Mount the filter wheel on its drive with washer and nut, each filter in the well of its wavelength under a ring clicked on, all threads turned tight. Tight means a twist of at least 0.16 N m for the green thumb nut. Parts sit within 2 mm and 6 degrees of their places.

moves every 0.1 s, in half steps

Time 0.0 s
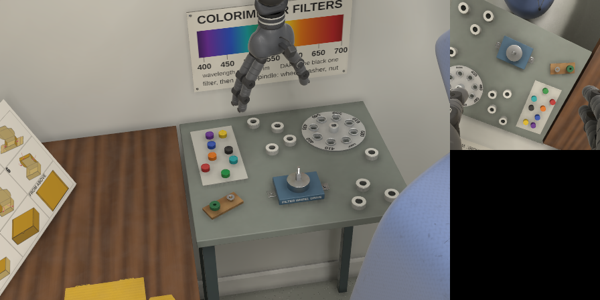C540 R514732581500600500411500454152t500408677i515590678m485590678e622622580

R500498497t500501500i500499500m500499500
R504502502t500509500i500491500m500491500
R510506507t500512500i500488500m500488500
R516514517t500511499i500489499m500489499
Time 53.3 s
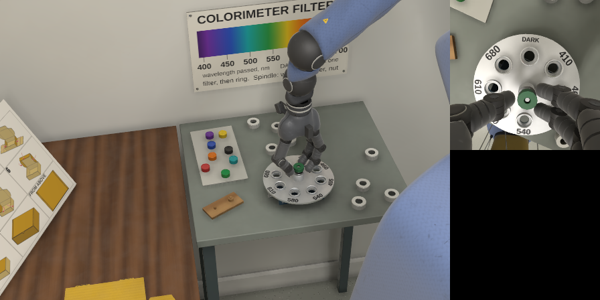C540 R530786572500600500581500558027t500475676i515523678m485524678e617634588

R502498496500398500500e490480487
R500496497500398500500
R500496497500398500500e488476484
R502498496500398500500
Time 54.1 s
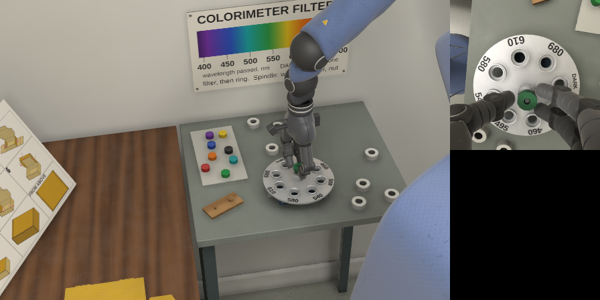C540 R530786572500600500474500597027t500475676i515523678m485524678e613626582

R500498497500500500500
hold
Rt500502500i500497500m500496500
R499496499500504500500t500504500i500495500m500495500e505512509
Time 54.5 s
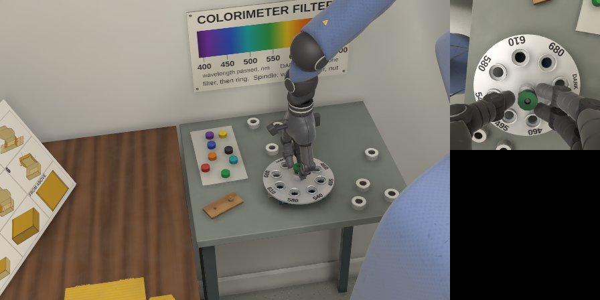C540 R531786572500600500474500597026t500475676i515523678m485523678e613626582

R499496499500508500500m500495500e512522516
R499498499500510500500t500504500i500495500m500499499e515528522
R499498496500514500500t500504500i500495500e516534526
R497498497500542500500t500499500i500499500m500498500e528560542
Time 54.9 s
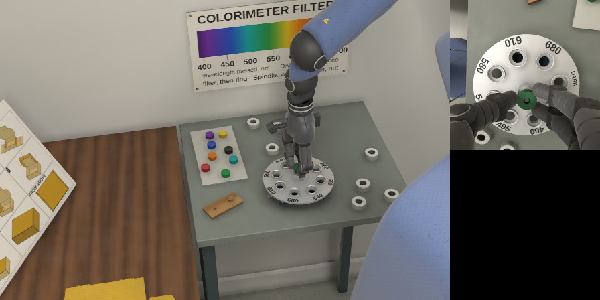C540 R531786572500600499481500598018t500479676i515519678m485521678e616630585

R497498497501576499500t500502499i500497499m500495499
R499500499500596500500t500506497i500495497m500492498
R497498497500602500500t500508497i500495498
R497498497500602500500
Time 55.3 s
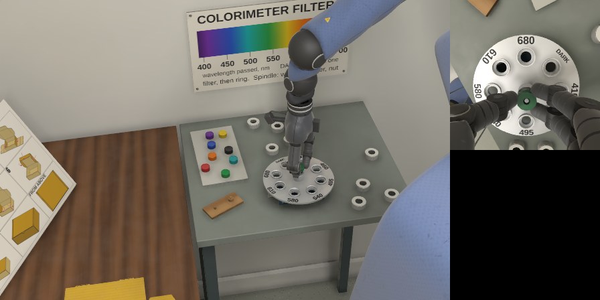C540 R530786573500600499542501591016t500480676i515517678m485519678e621640592

R497498497501602499500i500495498m500493498
R497498497501600499500e508522514
R497498497500600500500
R499496499500600500500
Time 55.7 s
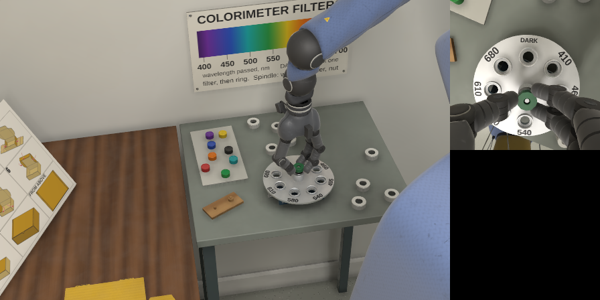C540 R530786573500600500592500540016t500480676i515517678m485519678e622645595

R500498497500602500500e510526513
R500498497500602500500
R500496497500602500500
R500498497500600500500e508524512
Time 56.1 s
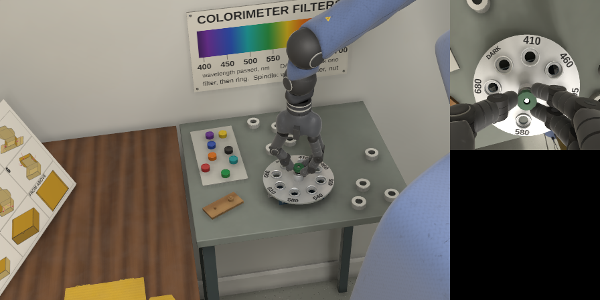C540 R530786573500600500595500468016t500480676i515517677m485518678e624650597

R500498497500600500500
R499496496500602500500
R500498497500602500500e507526510
R500498497500602500500
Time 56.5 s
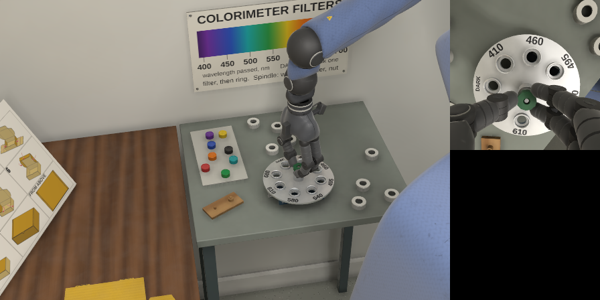C540 R530786574500600500549500413015t500480676i515517677m485518678e626655599

R499496496500598500500e505516506
R499498496500596500500e501504501
R499498496500594500500
R499496496500596500500e505514506
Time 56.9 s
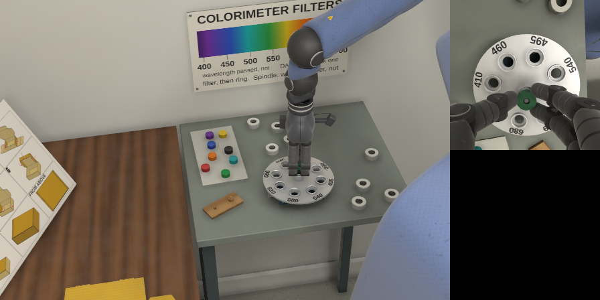C540 R531786574500600500482500402016t500479676i515517677m485518678e627656600

R500498497500600500500
R499498496500602500500e507522507
R499498496500602500500
R499498496500600500500e504522507
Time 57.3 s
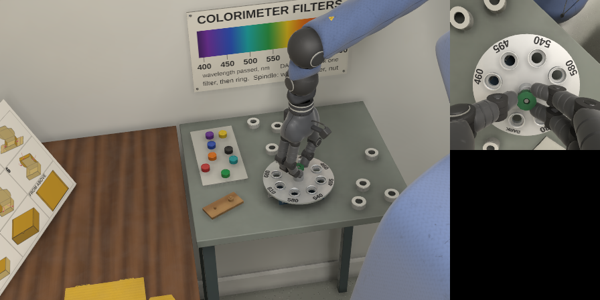C540 R531786573500600500421500438016t500479676i515517677m485518678e628660601

R499498496500600500500
R499498496500600500500e505524509
R499498496500602500500
R499498496500602500500e505518506
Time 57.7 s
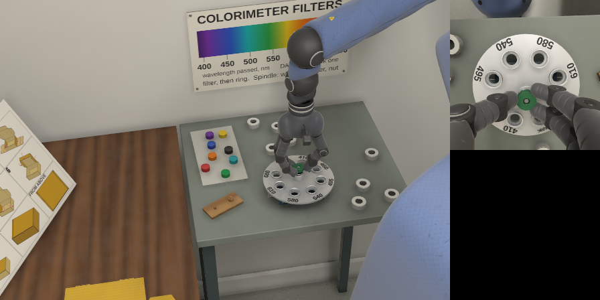C540 R531786573500600500400500506016t500479676i515517677m485518678e628665603

R499498496500602500500
R499498496500596500500
R499498496500564500500
R499498496500526500500
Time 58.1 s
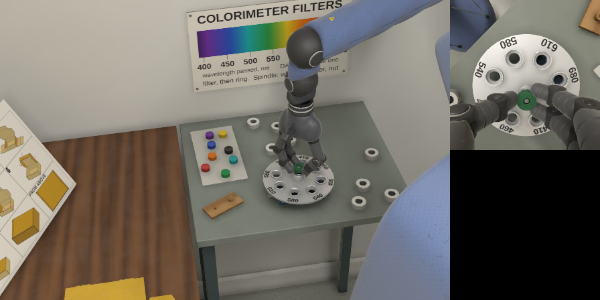C540 R531786573500600500423500564015t500480676i515517677m485518678e629668604

Ri500497499m500495498
Rt500505499i500498500m500496499
Rt500504499i500499500m500496499e501496499
R500498497500496500500t500501500m500498500e502484496
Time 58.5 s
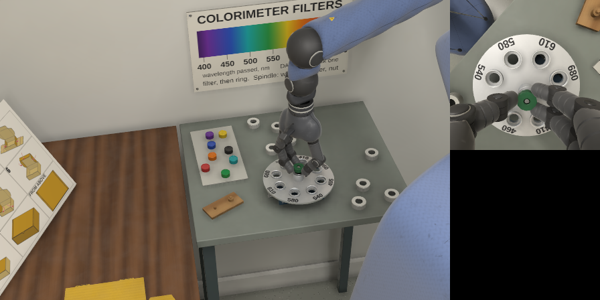C540 R531786573500600500425500566016t500480676i515518678m485519678e629668604

R500498497500490500500t500499500i500500499m500500499e499474493
R500498497500462500500t500498500i500501500m500502500e495464489
R499498499500432500500t500497500i500503500m500503500
R500496500500412500500i500502500e500476492
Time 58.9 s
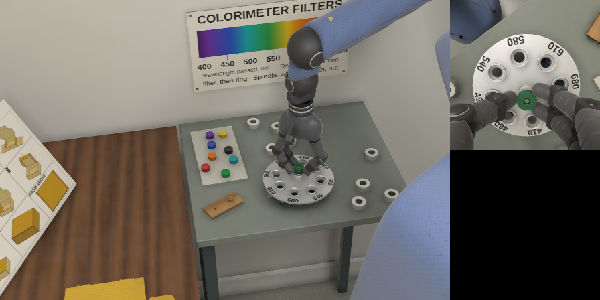C540 R531786573500600500410500544020t500477676i515519678m485521678e628661602

R501498499500404500500
R499496499500400500500e499482493
R499498499500398500500t500501500
R497498500500400500500t500500499i500502500m500502500
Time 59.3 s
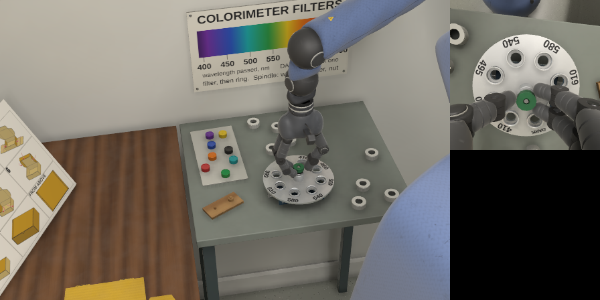C540 R531786573500600500403500474023t500476676i515521678m485522678e627657600

R497498500500402500500t500499500
R497496500501406501500i500502500
R499496499501404501500
R499496499501402499500i500501500
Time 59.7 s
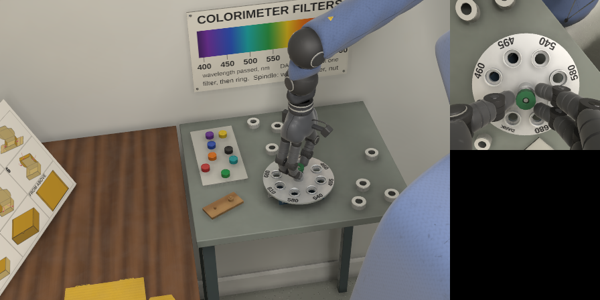C540 R531786573499600500443499418026t500475676i515523678m485524678e627655599

R499498499501400499500e492486494
R497498497500398500500
R497498497500398500500e495480491
R497498497500398500500
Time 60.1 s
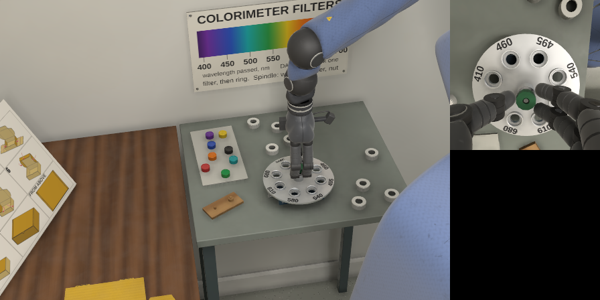C540 R530786574500600500512500401026t500475676i515523678m485524678e625651598

R496496496500398500500e490478490
R497498497500400500500
R497496497501400501500e492480488
R499498496500398500500
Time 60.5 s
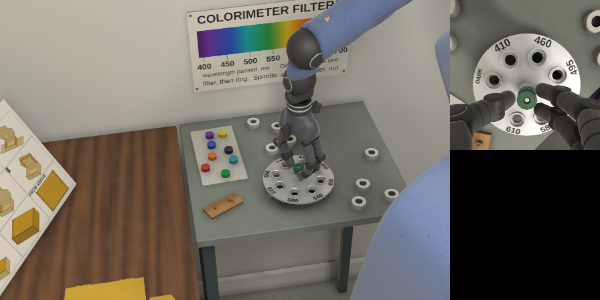C540 R530786573500600500575500434026t500475676i515523678m485524678e623646595

R497496494500398500500
R499498496500398500500e489478488
R499498496500398500500
R500496494500400500500
